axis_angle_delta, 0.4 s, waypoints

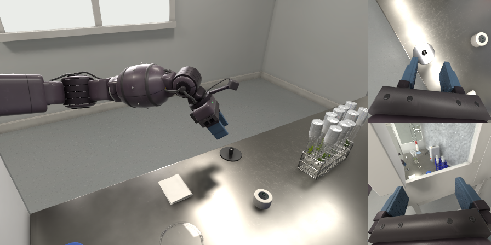R 543 89 369, 30 95 -7, 95 -30 4, 94. L 412 944 103, 39 47 -79, 79 -61 2, 45. Camera 871 557 487, -74 42 -53, 48 87 2

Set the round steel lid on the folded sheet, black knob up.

right position: 0.1 0.0 -0.1; rotation: 0.73 0.27 0.63 0.2
left position: -0.4 1.1 -0.1; rotation: 0.18 0.24 0.95 3.7
